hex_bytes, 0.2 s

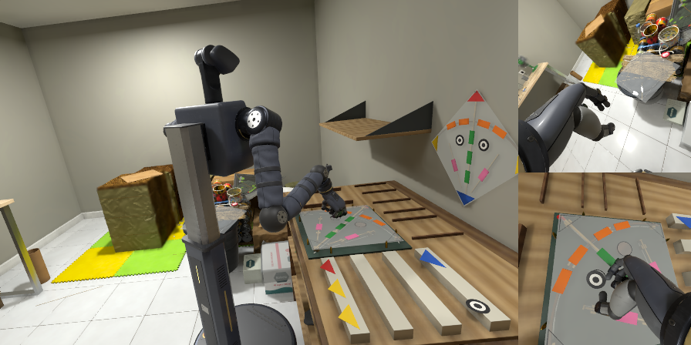R 264 524 1054, -20 89 41, 83 37 -42, 14, tips 17 27 106, 17 68 107, 6 44 74, -10 40 66, -21 39 60. L -284 363 1611, 0 100 0, 76 0 -65, 33, tips 15 -23 125, 24 -71 126, 6 -71 125, -10 -40 66, -21 -39 59. Base. Camera 1427, -3 27 96, 99 11 0

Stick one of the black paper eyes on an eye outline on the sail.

8078478226B17217FCE367FA80F7F78008008008008007F38008007E680C8007EF800800800800800800A8F800800800800800800800800800800800800800800800800800800
